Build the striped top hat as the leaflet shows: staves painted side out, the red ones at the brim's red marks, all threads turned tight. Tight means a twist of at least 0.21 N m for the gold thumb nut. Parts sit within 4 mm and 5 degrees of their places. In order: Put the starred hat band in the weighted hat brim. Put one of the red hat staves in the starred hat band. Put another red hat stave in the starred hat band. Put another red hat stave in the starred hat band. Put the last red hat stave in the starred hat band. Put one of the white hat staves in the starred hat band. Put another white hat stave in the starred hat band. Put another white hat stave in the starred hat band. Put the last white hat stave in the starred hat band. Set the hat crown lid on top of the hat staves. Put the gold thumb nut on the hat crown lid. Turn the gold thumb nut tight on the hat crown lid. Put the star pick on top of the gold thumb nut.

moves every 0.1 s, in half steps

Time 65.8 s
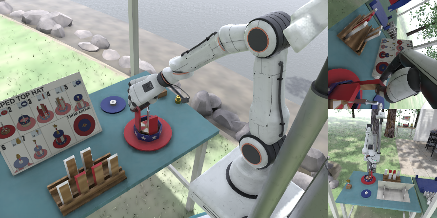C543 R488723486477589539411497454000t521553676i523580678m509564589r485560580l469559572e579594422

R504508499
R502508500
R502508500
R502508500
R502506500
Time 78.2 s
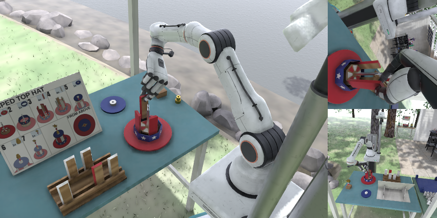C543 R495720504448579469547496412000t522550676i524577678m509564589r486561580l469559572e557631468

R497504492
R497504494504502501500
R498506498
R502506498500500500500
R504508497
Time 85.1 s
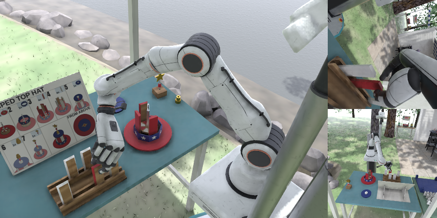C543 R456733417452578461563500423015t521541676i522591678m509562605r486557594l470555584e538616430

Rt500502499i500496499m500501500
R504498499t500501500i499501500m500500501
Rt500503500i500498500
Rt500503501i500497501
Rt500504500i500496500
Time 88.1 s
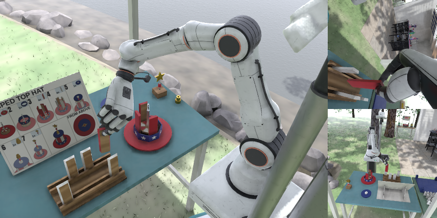C543 R464701437439577481531501405000t521552676i523579678m509564589r486560579l469559572e561600426

R568454563495544493500
R572458562497544494500
R576462566497544494500
R576466564499544494500
R576472566499546496500
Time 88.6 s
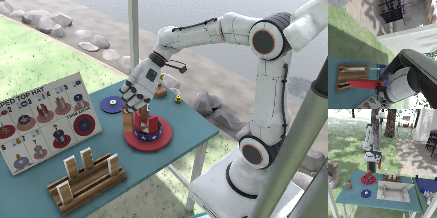C543 R483691456439579505488497401000t521552676i523579678m509564589r486560579l469559572e581593418

R576478564500546498500
R574484566502546498500
R570488567504546497500
R566498569504548499500
R563510572504548499500
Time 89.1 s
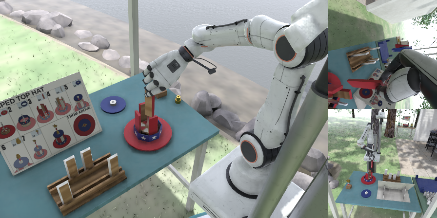C543 R503689477447579531446496416000t521552676i523579678m509564589r486560579l469559572e592591405

R555526575506546499500
R543542577506544501500
R526562569502542502500
R510578559500542502500
R502588540498534500500
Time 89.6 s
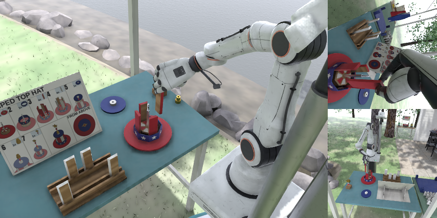C543 R512706496462579549417495444000t521552676i523579678m509564589r486560579l469559572e591591409

R499586520498522498500
R497570507500512500500t503518494r500501500
R496548499
R497524494504500499500
hold
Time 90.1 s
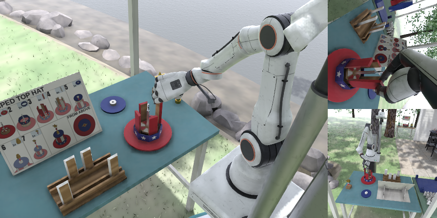C543 R511720498466579551413495451000t521552676i523579678m509564589r486561580l469559572e587593420

hold
hold
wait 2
R498496498
hold
hold
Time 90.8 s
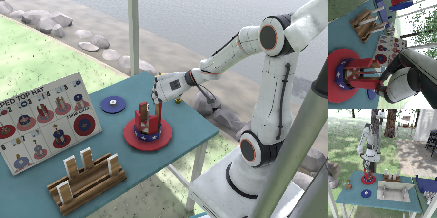C543 R511720498466579551413495451000t521552676i523579678m509564589r486561580l469559572e587593419

hold
R500500500500502500500
R498504500502504498500
R498508498501506496500
R500508498
R500508498
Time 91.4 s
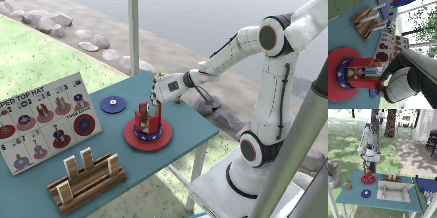C543 R510722498470579553412497453000t521552676i523579678m509564589r486561580l469559572e586593419

R502508500
R502508498
R502508498
R502508500
R502508500
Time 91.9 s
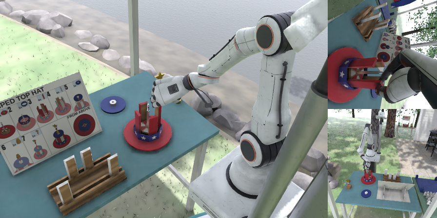C543 R510725498470579553412497453000t521552676i523579678m509564589r486561580l469559572e585593422

R502506500
R502508500
R500508500
R500508500
R502508498
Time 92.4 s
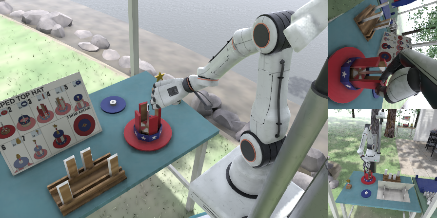C543 R510728498470579553412497453000t521552676i523579678m509564589r486561580l469559572e584594425

R502508498
R502506500
R502506500
R502508500
R502508500
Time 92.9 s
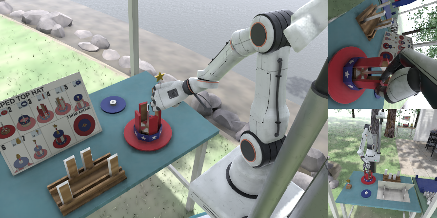C543 R510731498469579553412497453000t521552676i523579678m509564589r486561580l469559572e583595427

R502496500
hold
hold
hold
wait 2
Rt503515495i502485495
